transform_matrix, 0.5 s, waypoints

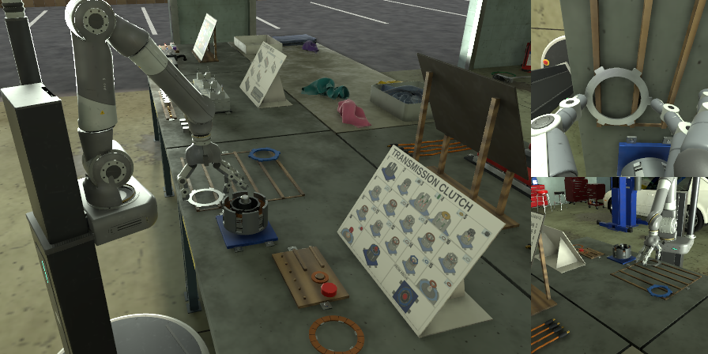R 356 -18 883, 2 0 -100, 94 -35 2, 111, tips 0 -68 176, 30 125 157, 0 66 178, -30 125 157. Base. Camera -273 -1195 1601, 53 72 -45, 80 -60 0
matrix: 0.346 0.938 0.018 0.356 0.938 -0.346 -0.005 -0.018 0.002 0.018 -1.000 0.883; gripper: 0.111; thumb: 0.000 -0.068 0.176; index: 0.030 0.125 0.157; middle: 0.000 0.066 0.178; ring: -0.030 0.125 0.157
base: 0.000 0.000 0.000

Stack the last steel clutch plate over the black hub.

matrix: 0.346 0.938 0.021 0.356 0.938 -0.346 -0.004 -0.019 0.003 0.021 -1.000 0.881; gripper: 0.101; thumb: 0.000 -0.063 0.176; index: 0.030 0.124 0.157; middle: 0.000 0.061 0.178
